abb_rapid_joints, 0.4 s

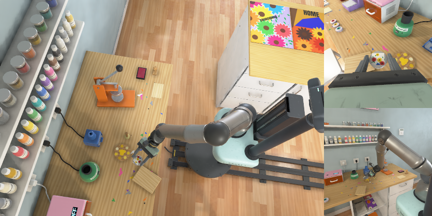R joints -50 47 -38 119 128 55 -138, 558 281 897, 47 63 -62, 80 -59 0, 54. Torso joints 539. Base. Camera 498 539 2221, -2 -40 -91, -99 -14 8
MoveAbsJ [-50.1,47.4,-37.9,119.1,128.0,54.8,-138.2], vmax, fine, tool0;
g_MoveTo 54.1;
Set_torso [539.4];
Set_base [0.0,0.0,0.0];

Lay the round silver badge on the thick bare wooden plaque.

MoveAbsJ [-55.8,52.6,-34.4,118.5,132.6,57.4,-143.5], vmax, fine, tool0;
g_MoveTo 44.1;
Set_torso [538.5];
